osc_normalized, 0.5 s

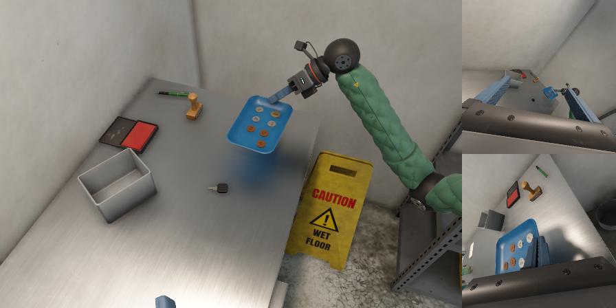R 687 -538 1006, 72 30 -63, -7 -86 -50, 2. L 673 155 1297, 54 -83 -13, -75 -55 37, 110. Camera 536 178 1648, 23 -59 -77, -94 -34 -2

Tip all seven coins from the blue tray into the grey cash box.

[0.274, 0.508, 0.240, 0.000, 0.016, -0.290, 1.00, 0.002, -0.003, 0.001, 0.000, 0.000, 0.000, -1.00]
